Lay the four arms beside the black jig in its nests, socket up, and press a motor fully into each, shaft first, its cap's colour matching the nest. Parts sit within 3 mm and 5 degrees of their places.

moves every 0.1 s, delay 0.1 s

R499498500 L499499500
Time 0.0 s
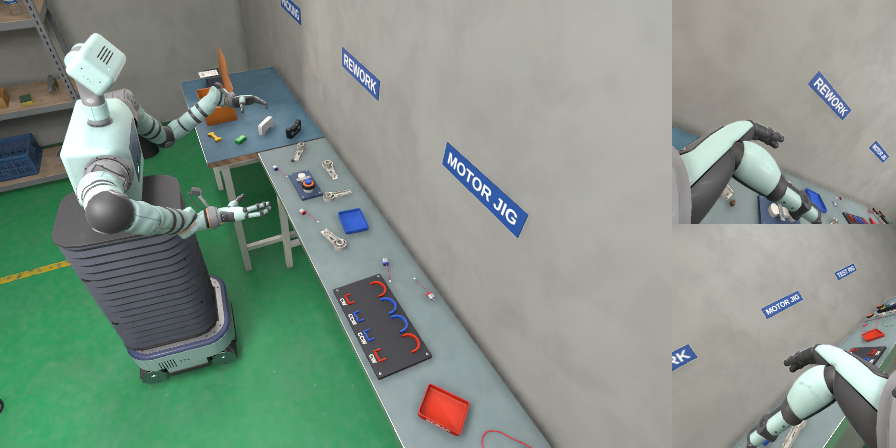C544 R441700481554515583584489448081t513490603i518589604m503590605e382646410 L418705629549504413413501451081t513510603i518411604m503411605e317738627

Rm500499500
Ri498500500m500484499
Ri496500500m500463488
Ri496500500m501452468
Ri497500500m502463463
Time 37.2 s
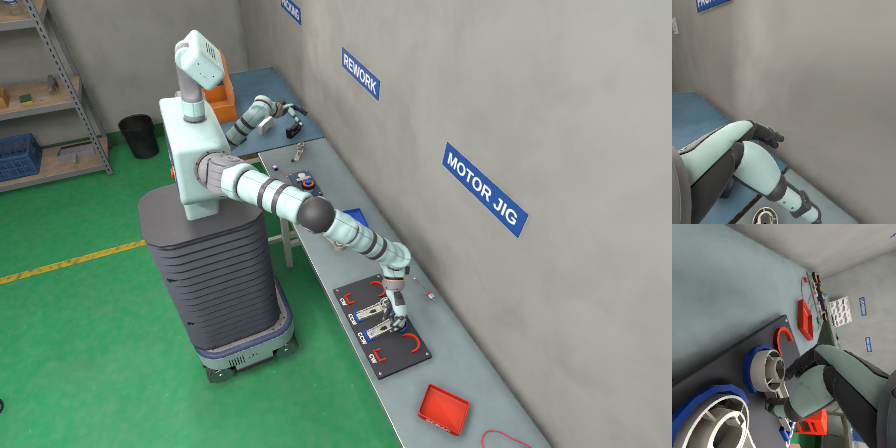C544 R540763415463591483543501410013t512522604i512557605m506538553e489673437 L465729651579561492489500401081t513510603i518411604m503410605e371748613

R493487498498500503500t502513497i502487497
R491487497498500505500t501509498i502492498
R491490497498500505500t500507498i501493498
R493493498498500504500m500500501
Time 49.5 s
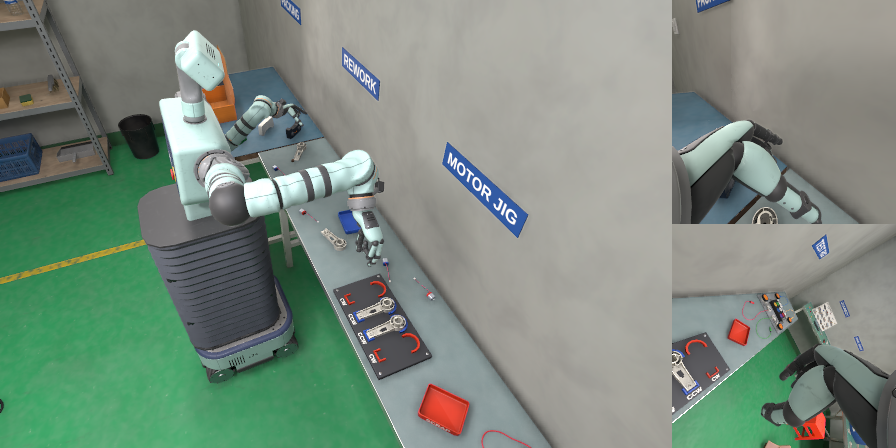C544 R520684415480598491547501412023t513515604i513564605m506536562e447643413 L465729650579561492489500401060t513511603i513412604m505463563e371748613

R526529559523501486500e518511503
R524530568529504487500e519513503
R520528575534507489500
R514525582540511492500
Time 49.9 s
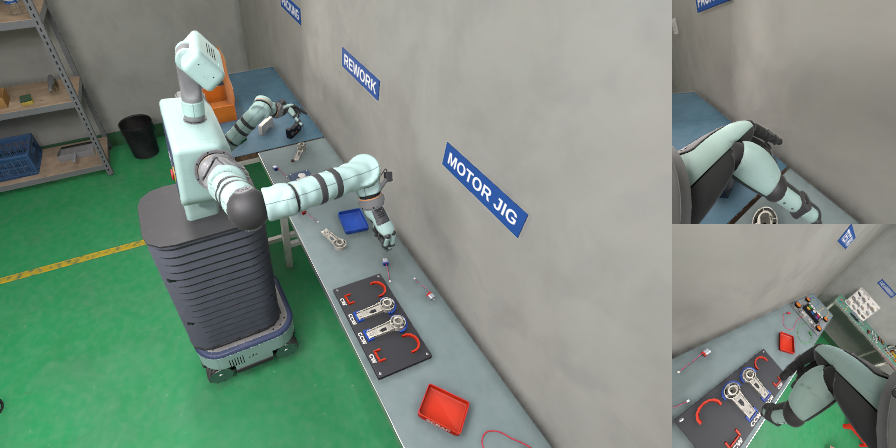C544 R533697441499597524548521415023t513515604i513564605m506536562e455648414 L465729650579561492489500401060t513511603i513412604m505463563e371748613

R507520586545516496500
R501512586549520502500
R496504584553524510500e517524503
R492496580555528518500
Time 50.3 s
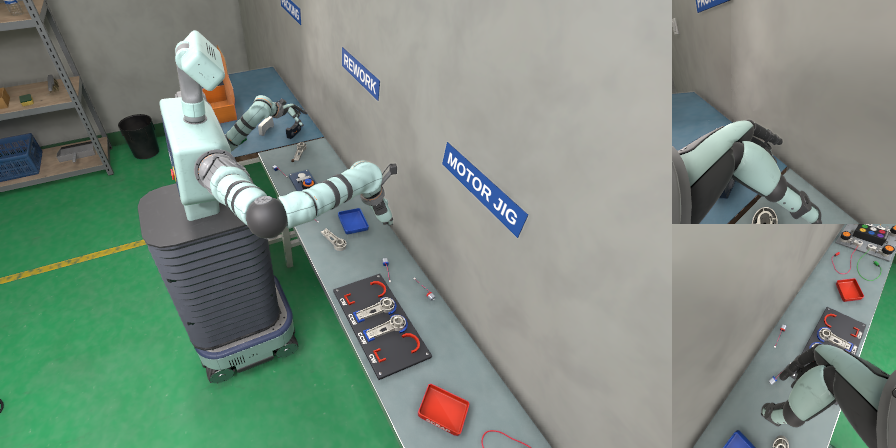C544 R537706479517563576531570435023t513515604i513564605m506536562e464656416 L465729650579561492489500401060t513511603i513412604m505463563e371748613

R491490571557531526500
R492484560557532534500
R493480549557532542500
R496480536557531548500
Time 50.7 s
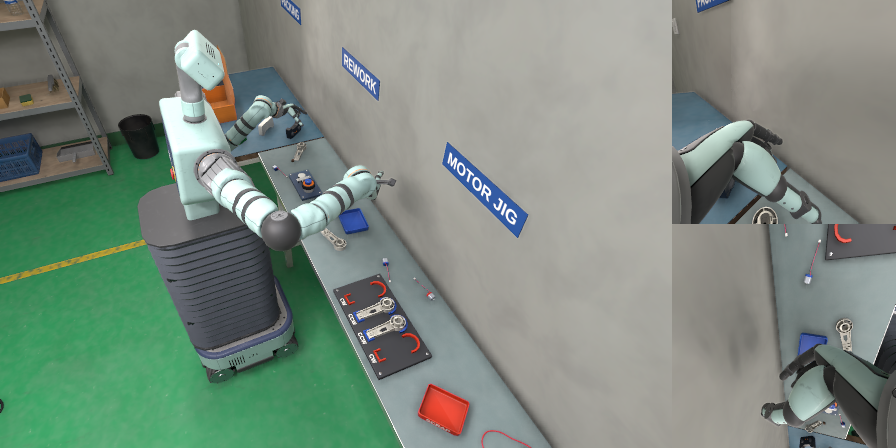C544 R535701511547502588481598508023t513515604i513564605m506536562e470668417 L465729650579561492489500401060t513511603i513412604m505463563e371748613

R500483524556529553500
R503487514555527556500
R506493505554525557500
R507500497553523557500e497539504
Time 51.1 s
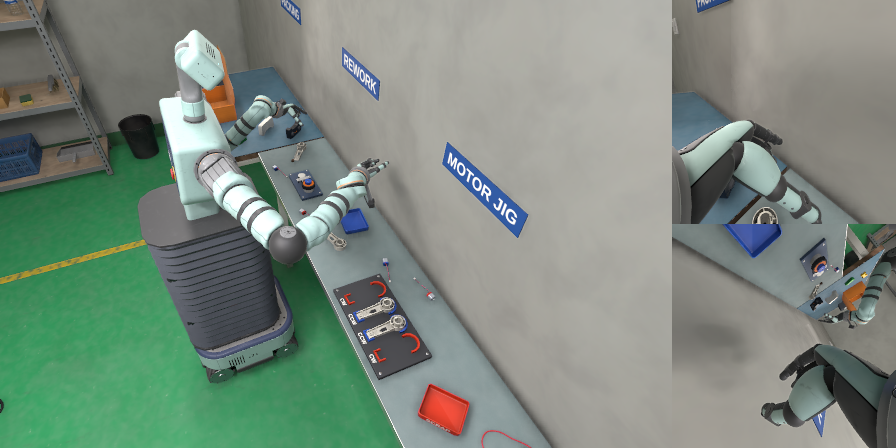C544 R537694522586496551451523584023t513515604i513564605m506536562e472682419 L465729650579561492489500401060t513511603i513412604m505463563e371748613

R507507491553522556500e495536504
R506512487551522554500e493534504
R504517485549521550500e491533504
R501522483546521546500e490531504
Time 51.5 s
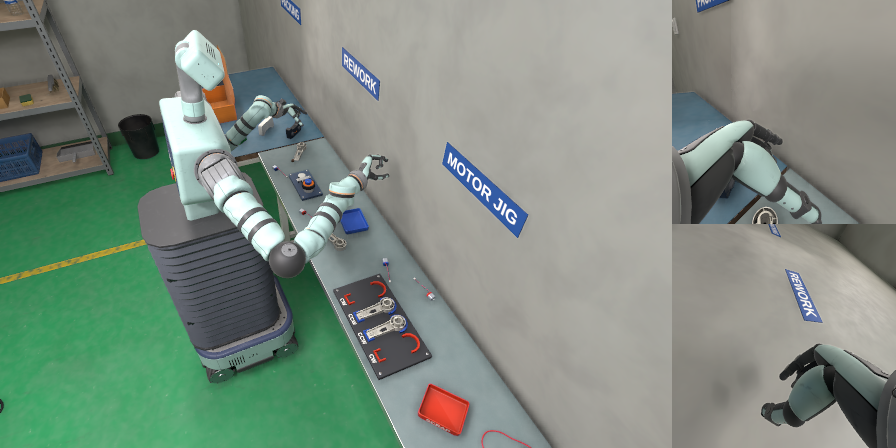C544 R541698518584542535505430572023t513515604i513564605m506536562e470696420 L465729650579561492489500401060t513511603i513412604m505463563e371748613

R499525482543521543500e489528504
R496527482539521539500e489525504
R494527482535521535500e488523504
R492526483531520531500e488521504
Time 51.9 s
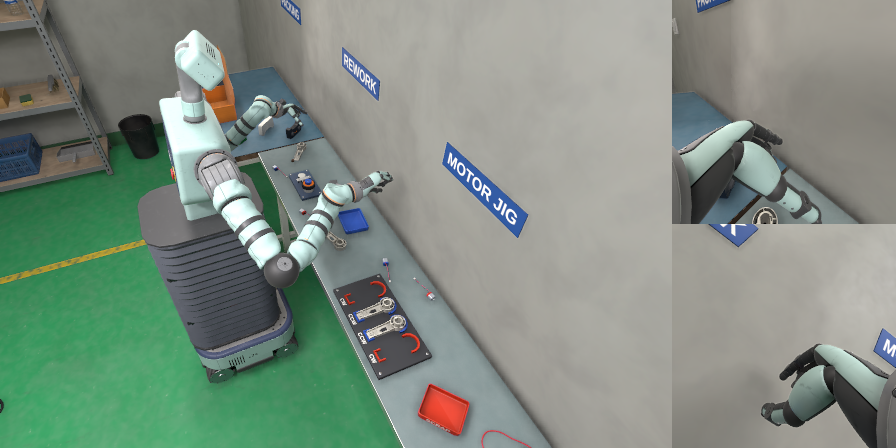C544 R540711510560564548570429508023t513515604i513564605m506536562e465708421 L465729650579561492489500401060t513511603i513412604m505463563e371748613

R490524485526519527500e489518504
R489523487522518523500e491516504
R489519489519516520500e492513504
R490516490515514516500e493511503
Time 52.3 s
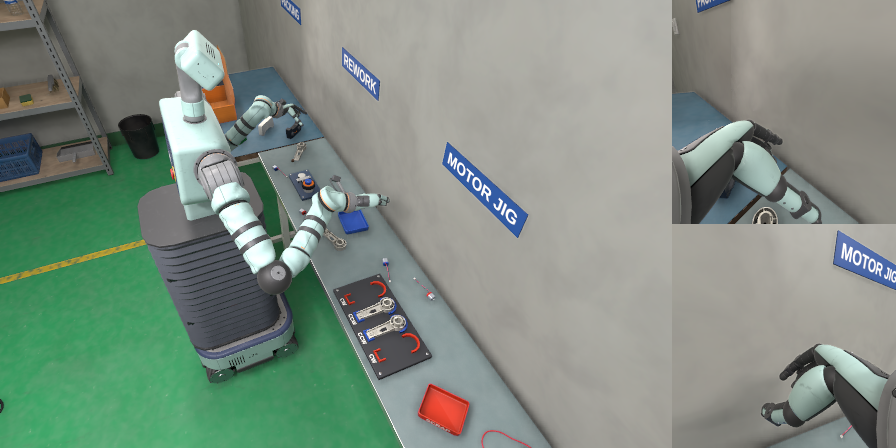C544 R536722504548564560588470462023t513515604i513564605m506536562e459716422 L465729650579561492489500401060t513511603i513412604m505463563e371748613

R491512492511511512500e494508503
R493509494508508509500e495506502
R495505496505505506500e497504502
R497502498502503503500e499502501
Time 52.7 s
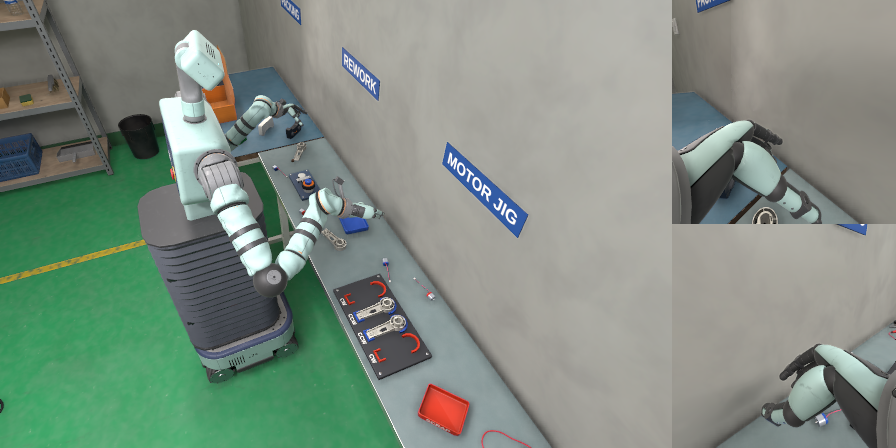C544 R532728500546562564583496444023t513515604i513564605m506536562e456720423 L465729650579561492489500401060t513511603i513412604m505463563e371748613

hold
hold
R499498500500500500500
hold
L499499500501501500500t500496501i500505501
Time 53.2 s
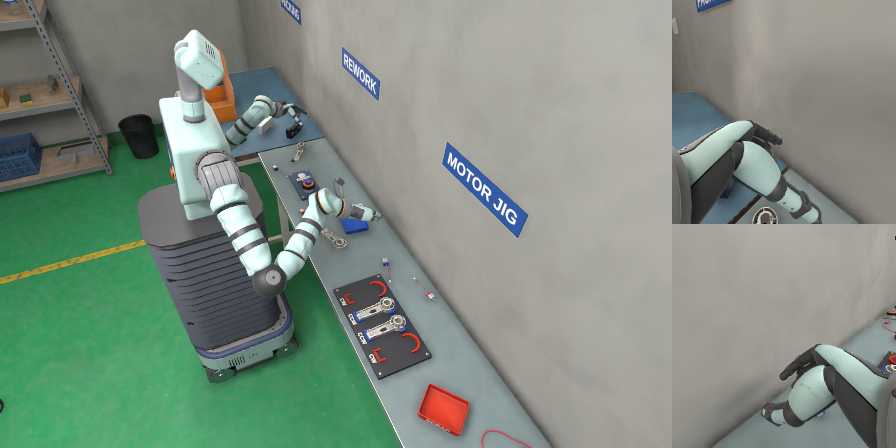C544 R532729500546562564581500442023t513515604i513564605m506536562e456720423 L465729650579561492489500401060t513511603i513412604m505463563e371748613

L498499499504505501500t500490501i500510501
L498500498508510503500t500489501i500512501
L497501498513514505500t500487500i500509499
L497502497516519506500t500488500i500508499
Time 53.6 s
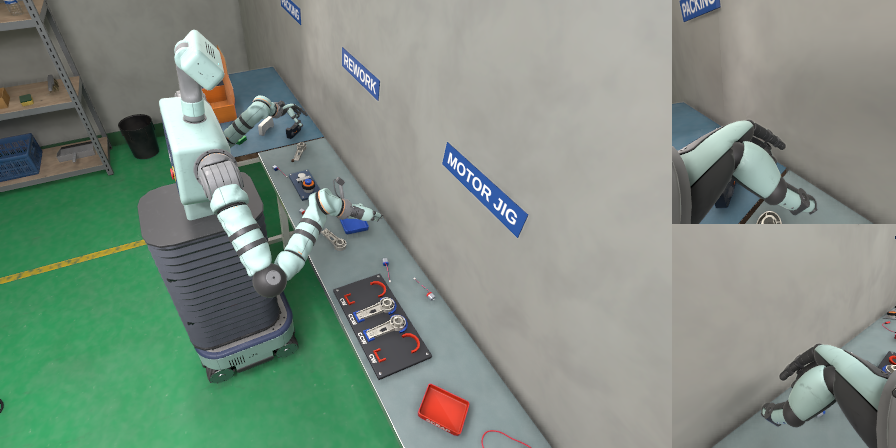C544 R532729500546562564581500442023t513515604i513564605m506536562e456720423 L464730650575565489479509403045t513501605i513424606m505463563e367746616

L497503495519523507500t500497500i499500500
L497503495521524508500t500485499i500514499m500500498
L496503494522525510500t500497500i500504500m500500499
R499499499 L496503494522525511500t500497500m500501500
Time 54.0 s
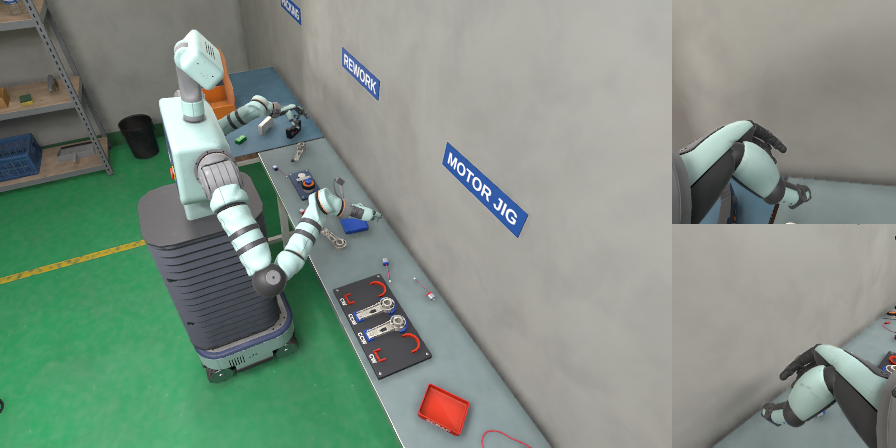C544 R532729500546562564581500442023t513515604i513564605m506536562e456720423 L463732648562577487446531422029t513489604i513433605m505463562e356738628

L497504493522524511500t500502500m500500501
L497504492523523512500
L497503492523522513500
L497504492523521514500
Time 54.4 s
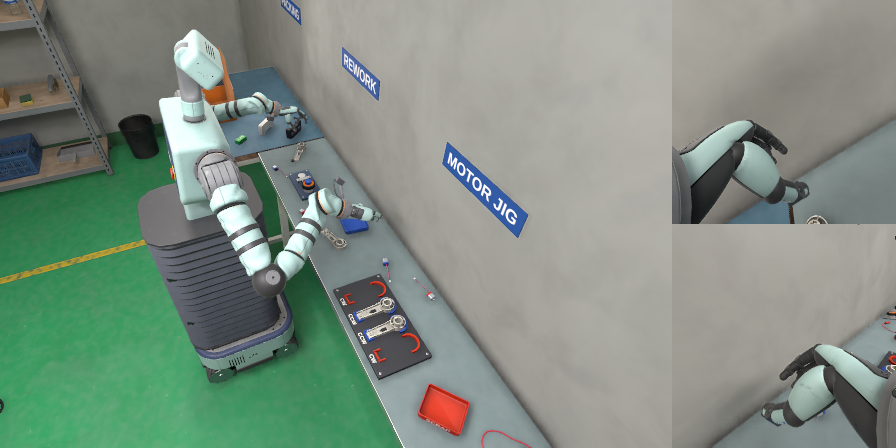C544 R532729500546562564581500442023t513515604i513564605m506536562e456720423 L461735645544590498417539460029t513489604i513432605m505463562e351723642

L497505491523520516500
L496505490523519518500
L496505490523517519500
L497508491521515518500
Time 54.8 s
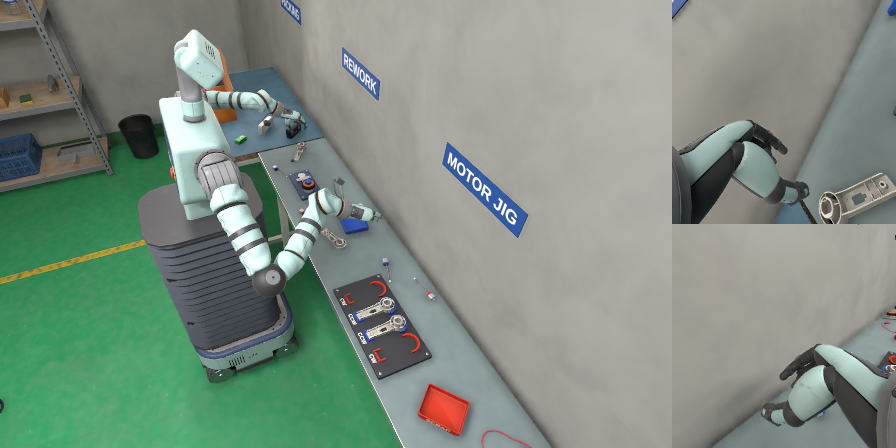C544 R532729500546562564581500442023t513515604i513564605m506536562e456720423 L460738642522595521403523499029t513489604i513432605m505463562e355708652

L497513492518513516500
L497516494513509511500
L498515496506504505500
L499512499
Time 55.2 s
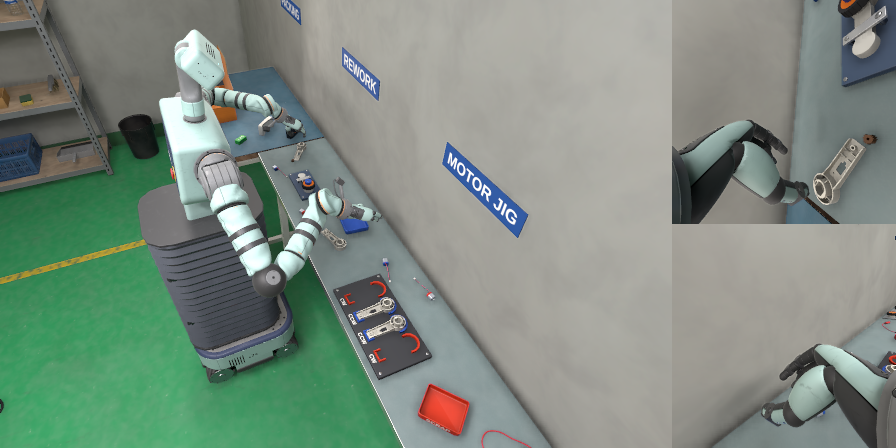C544 R532729500546562564581500442023t513515604i513564605m506536562e456720423 L458745640509591541402501518029t513489604i513432605m505463562e364705655

L499507499
L499503499500500500500
hold
hold
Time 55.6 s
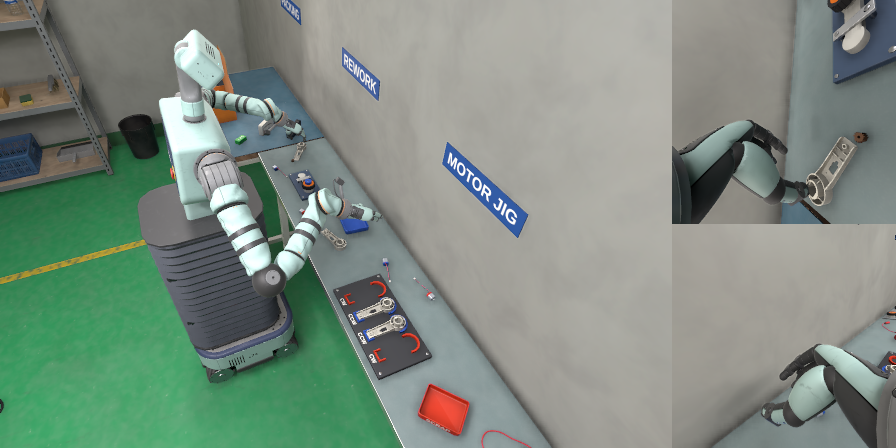C544 R532729500546562564581500442023t513515604i513564605m506536562e456720423 L458748639508591542402500519029t513489604i513432605m505463562e364707654

hold
hold
L499498500
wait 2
L500508502
L500518504
L500525505
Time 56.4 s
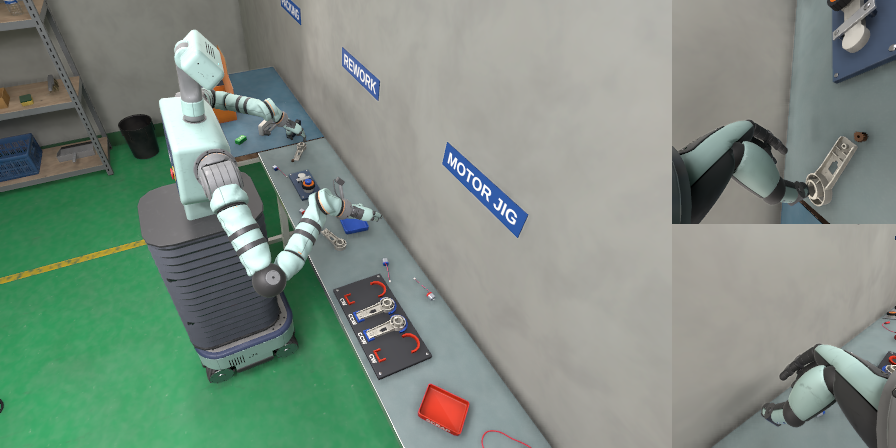C544 R532729500546562564581500442023t513515604i513564605m506536562e456720423 L458749640508591542402500519029t513489604i513432605m505463562e364708654

L500528507
L500525507500500500500
L500521507
L500515506
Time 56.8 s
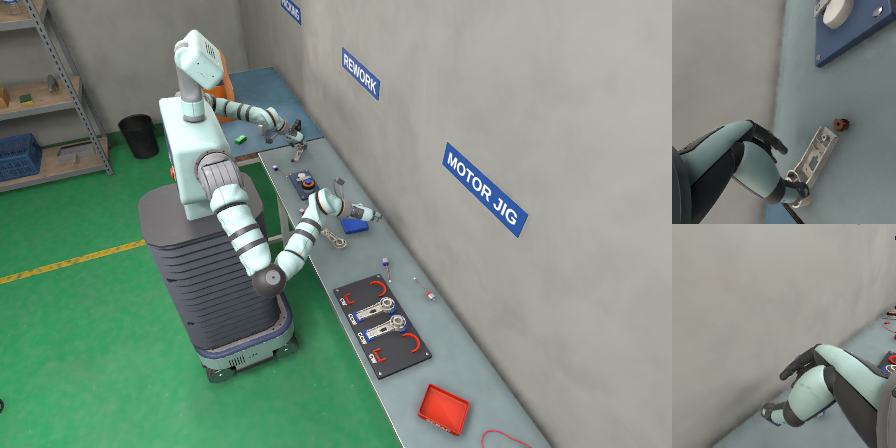C544 R532729500546562564581500442023t513515604i513564605m506536562e456720423 L459761643508591541402500519029t513489604i513432605m505463562e363713651

L500509505
L500504502
hold
hold
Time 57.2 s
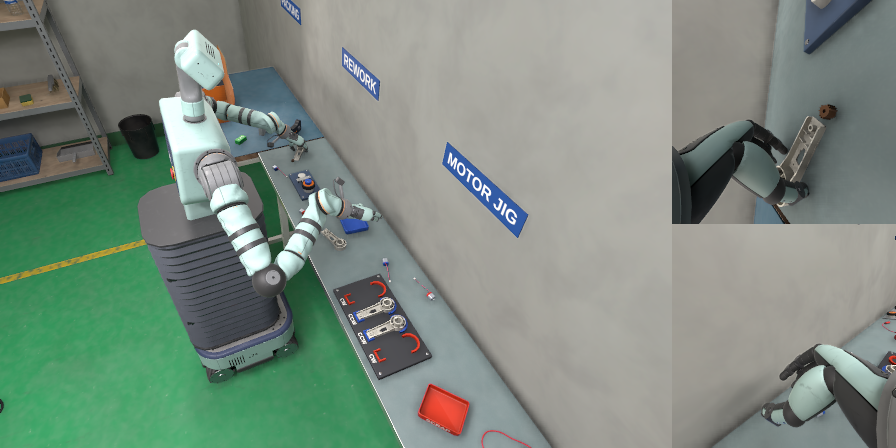C544 R532729500546562564581500442023t513515604i513564605m506536562e456720423 L459767645508591542402500519029t513489604i513432605m505463562e363715650

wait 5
Lt500495500i500505500
hold
Lt500495500i500505500
Lt500496500i500505500
Lt500496500i500505500
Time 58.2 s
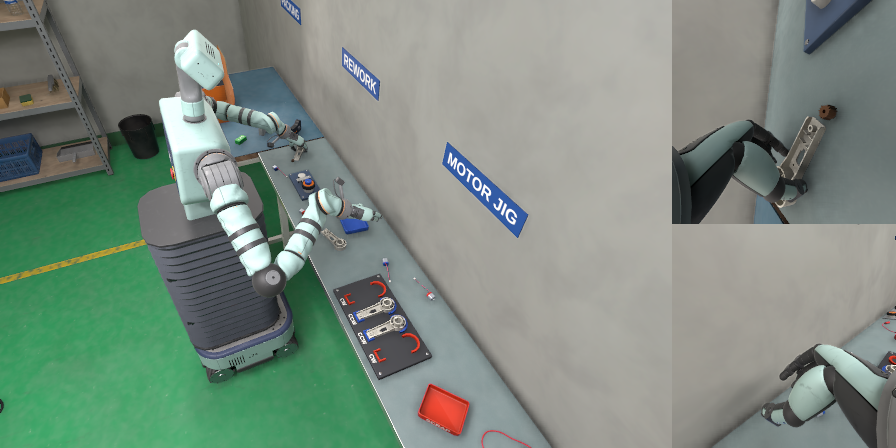C544 R532729500546562564581500442023t513515604i513564605m506536562e456720423 L459767645508591542402500519023t513485604i513437605m505463562e363715650

Lt500496500i500505500
Lt500496500i500505500
Lt500496500i500505500
Lt499500500i500501500
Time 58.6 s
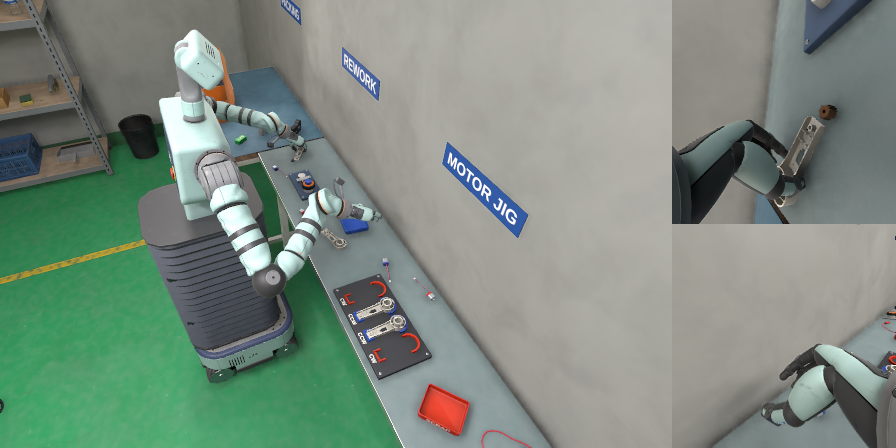C544 R532729500546562564581500442023t513515604i513564605m506536562e456720423 L459767645508591542402500519016t513481605i513442606m505463562e363715650

Lt500495499i500505499m500500499
Lt500490498i501510497m500500497
Lt501486497i501513496
Li502513496m500500497
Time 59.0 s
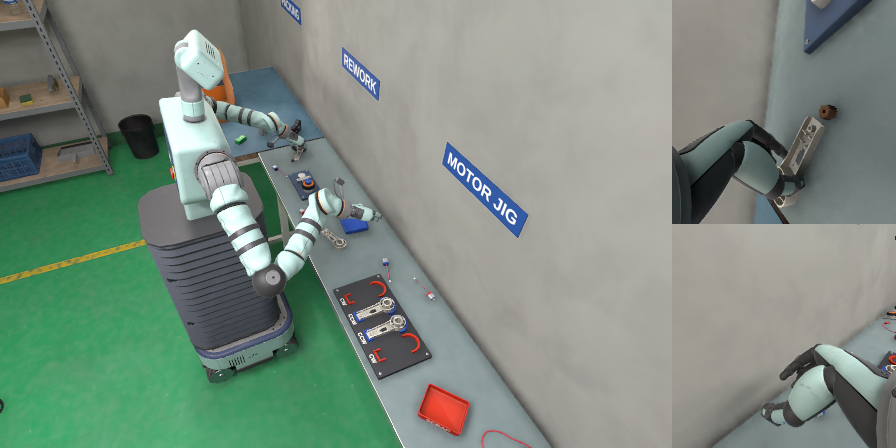C544 R532729500546562564581500442023t513515604i513564605m506536562e456720423 L459767645508591542402500519014t513480604i513444605m505463561e363715650

Lt501486496i502513496m500500497
hold
Lm500500497
hold
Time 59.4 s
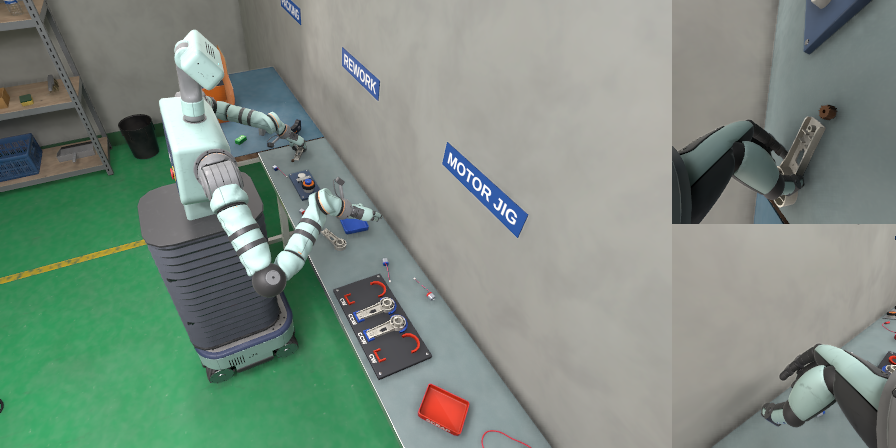C544 R532729500546562564581500442023t513515604i513564605m506536562e456720423 L459767645508591542402500519013t513479604i513444605m505463558e363715650

L499493499
L499484498t501486497m500500498
L499476492500502500500
L500469483500505500500
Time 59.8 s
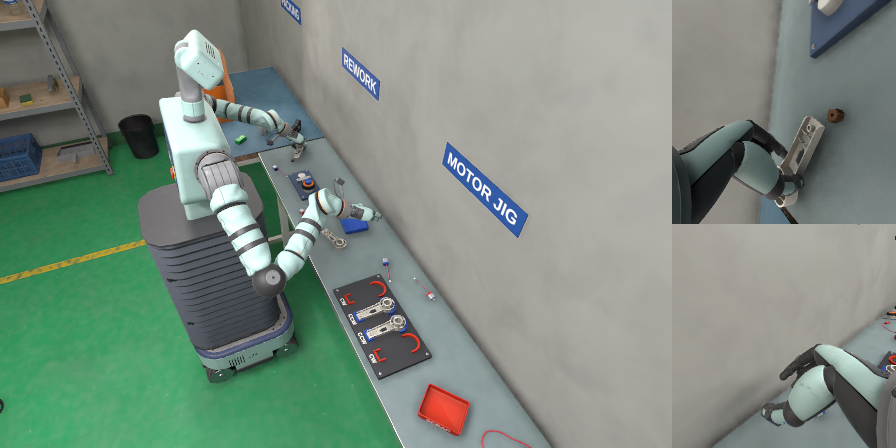C544 R532729500546562564581500442023t513515604i513564605m506536562e456720423 L459762644508591542402500519013t513480604i513444605m506463555e363714651

L502469470499509501500m500499498
L503475455499515501500
L504481446499519501500
L505484443498520501500
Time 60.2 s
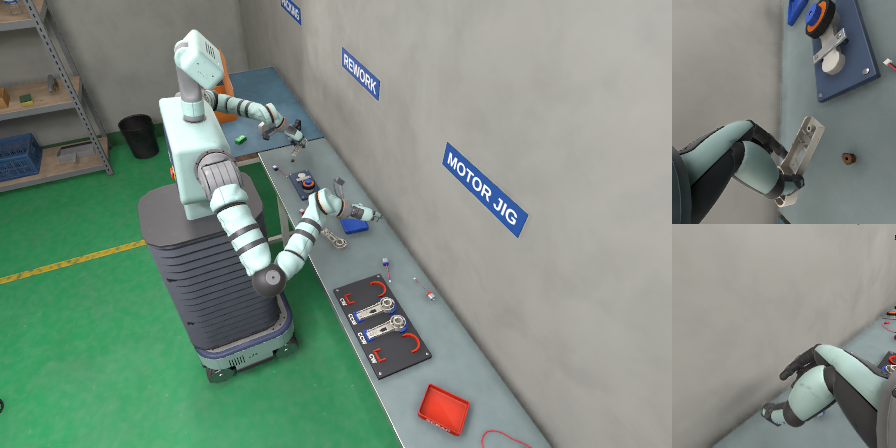C544 R532729500546562564581500442023t513515604i513564605m506536562e456720423 L461751629514591539407499536014t513480604i513444605m506462553e366710653

L505487442498520501500
L505489441498520501500
L505491441498520501500
L505493440499521501500
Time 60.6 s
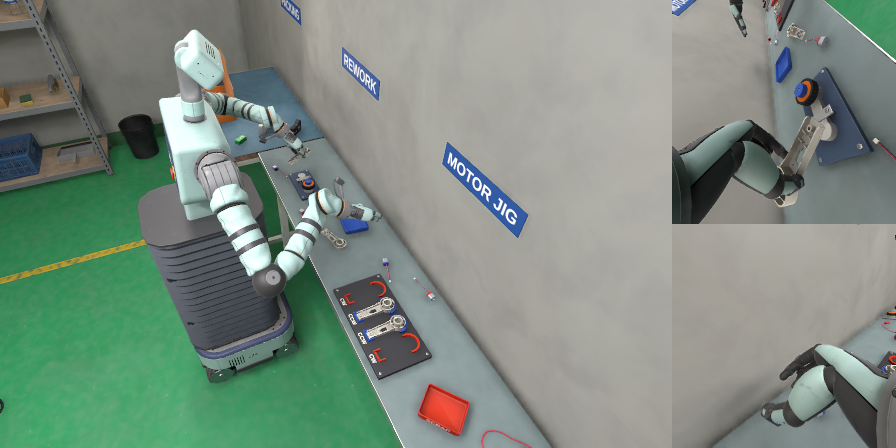C544 R532729500546562564581500442023t513515604i513564605m506536562e456720423 L464746603524592531421499562014t513480604i513444605m506462553e379713652

L505495441499521501500
L505497441498521500500
L505500445498519500500e536514478
L504501451498517501500e533512478
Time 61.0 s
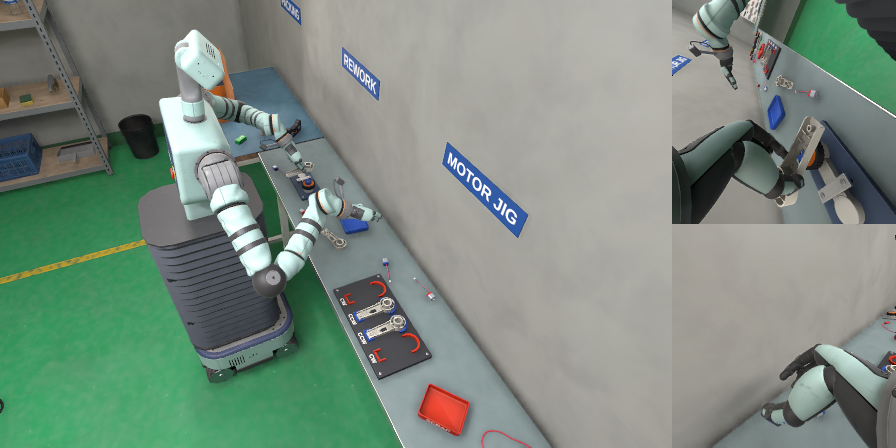C544 R532729500546562564581500442023t513515604i513564605m506536562e456720423 L466744577531592522444499583014t513479604i513444605m506462553e396718645

L502500461498514501500e526507481
L501499474499510500500
L500499486499505500500
L499499494499502500500
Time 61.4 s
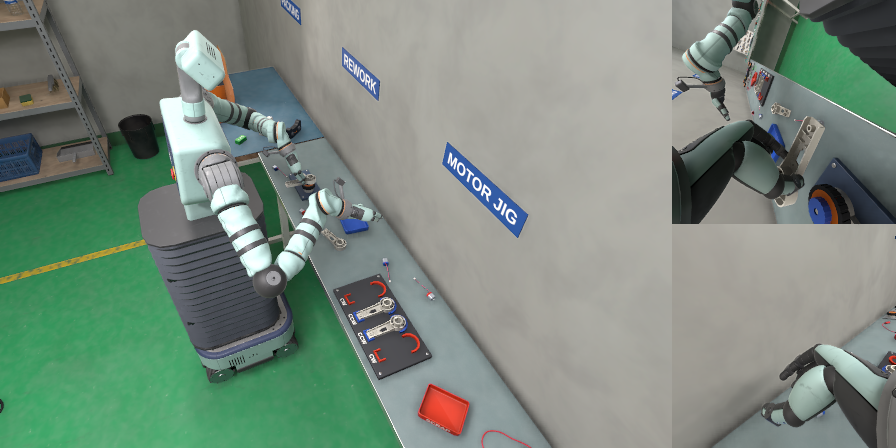C544 R532729500546562564581500442023t513515604i513564605m506536562e456720423 L468745562533593515460500592014t513479604i513444605m506462553e408722637

hold
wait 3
L499499501
L499499502
hold
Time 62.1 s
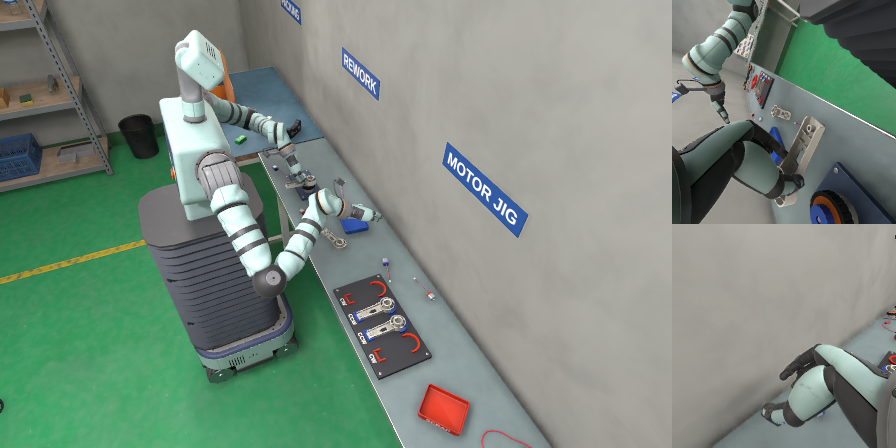C544 R532729500546562564581500442023t513515604i513564605m506536562e456721423 L468745561533593514461500592014t513479604i513444605m506462553e408722637

hold
hold
B500499500
B500494500
B500488500
